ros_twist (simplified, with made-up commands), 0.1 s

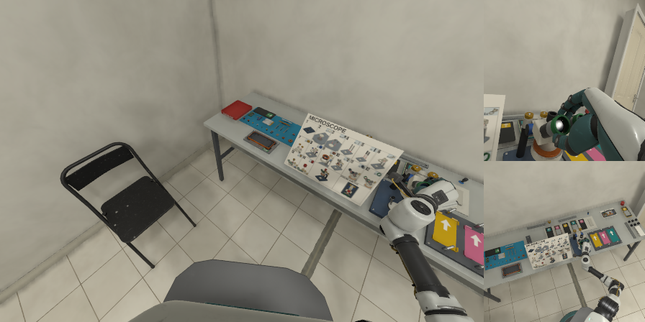R 461 -594 261, 60 -43 -67, 13 -78 61, 30, tips 15 23 125, 24 68 126, 7 68 125, -10 43 56, -22 41 51. Base. Camera 68 2 783, 65 7 -76, 10 -99 0

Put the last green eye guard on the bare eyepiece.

twist: {linear: {x: 0.006, y: -0.003, z: -0.009}, angular: {x: 0.00, y: 0.00, z: 0.00}}
gripper: {position: 0.015}
thumb: {thumb_x: 0.000, thumb_y: 0.000, thumb_z: 0.000}
index: {index_x: 0.000, index_y: 0.000, index_z: 0.000}
middle: {middle_x: 0.000, middle_y: 0.000, middle_z: 0.000}
ring: {ring_x: 0.000, ring_y: 0.000, ring_z: 0.000}
little: {little_x: 0.000, little_y: 0.000, little_z: 0.000}
cmd_vel: {linear: {x: 0.000, y: 0.000}, angular: {z: 0.00}}
